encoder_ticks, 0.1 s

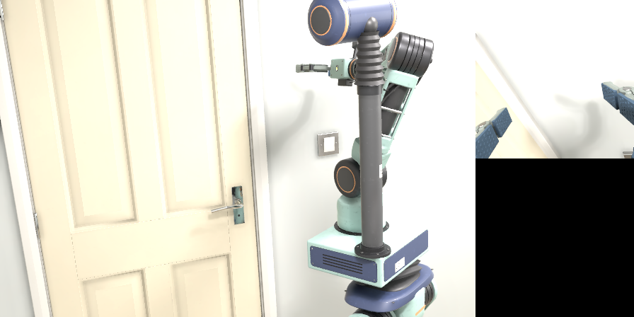R joints 16 -29 -42 131 86 38 79, 373 -297 1399, 98 -19 -7, -20 -96 -21, 138. Torso joints 390. Camera -800 1401 1656, 65 -72 -25, -75 -66 -7
2224,1716,1569,3536,3027,2482,2951,138,390

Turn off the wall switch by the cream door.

2224,1716,1569,3536,3027,2482,2951,98,390
